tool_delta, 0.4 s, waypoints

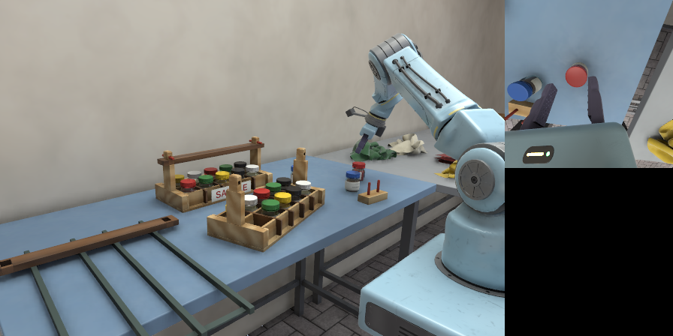R 388 261 1265, -30 92 24, 45 -8 89, 51. Base. Camera 383, 0 26 97, 100 0 0

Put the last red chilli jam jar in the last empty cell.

R500499509506446488500
